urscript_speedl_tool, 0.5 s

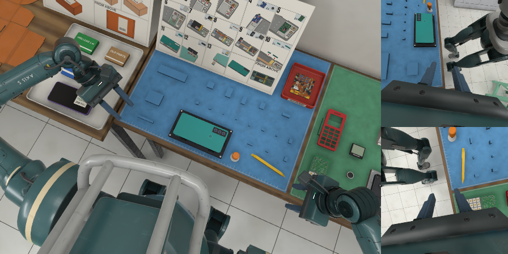R 267 854 63, -32 94 14, 40 0 91, 46. L -198 818 301, 50 76 -41, -63 0 -77, 40. Base. Camera 949, -1 96 29, 100 1 0

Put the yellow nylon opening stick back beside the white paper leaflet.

speedl(in_tool([-0.015, -0.005, -0.009, -0.01, -0.02, 0.00]), a=5) # right
rq_move(147) # right
speedl(in_tool([0.000, 0.000, 0.000, 0.00, 0.00, 0.00]), a=5) # left
rq_move(162) # left
set_base([0.000, 0.000, 0.000])
